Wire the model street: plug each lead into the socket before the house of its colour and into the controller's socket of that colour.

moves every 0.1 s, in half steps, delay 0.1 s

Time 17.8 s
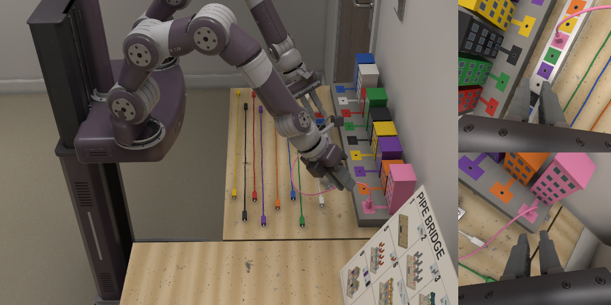C537 R560734515556582492561452437018e484633533 L553737601545586478411541479018e490629625

R478510531461480520500 L498506584542500502500
R480514531461478524500 L503508592544498506500
R480518533461478526500 L503510594544496510500e512520507
R480520533463478528500 L503512596541496514500e516526507
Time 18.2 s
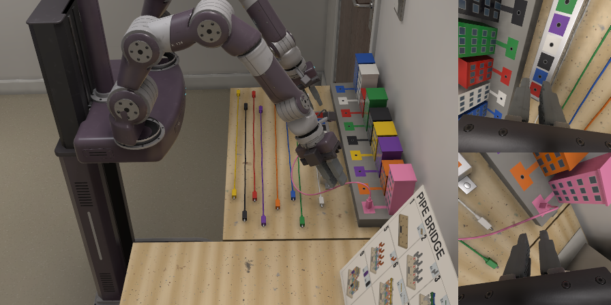C537 R555736521546585475577448463018e485633542 L553738618544590505410544494018e486633628

R478520531465480528500e517504523 L499514596539496516500e526526509
R478520529466480530500 L495516596537494520500
R480524529464480532500 L495518592537492522500
R485524525466482532500 L496520588535494526500
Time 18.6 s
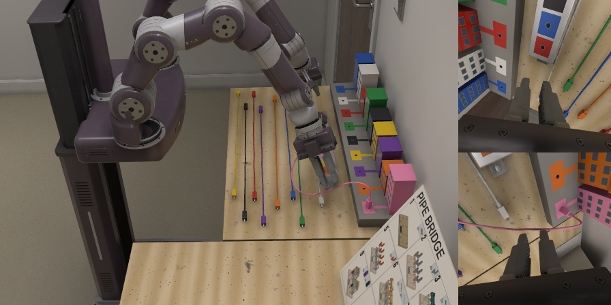C537 R551740528532585458591460490018e491635551 L554741638532589532406533503018e491637630

R485524523468484534500 L494522582533494528500
R487524519470486535500 L493520568529494527500
R489522513474488531500 L493518552525496525500
R492516508481492523500 L494516536517498521500
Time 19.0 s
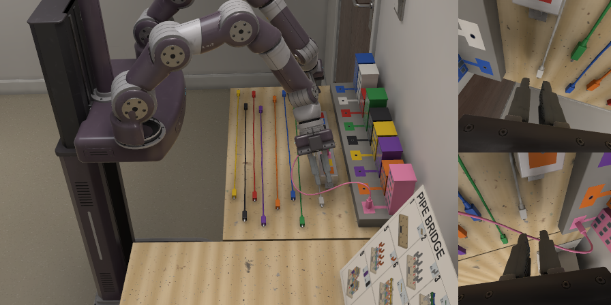C537 R549746533517579441599486509018e498644561 L553746656512584553401512504018e500646632

R494508504489496515500 L495510522511498515500
R496504500494498508500 L495504510
hold
R498498500 L498498500502500500500
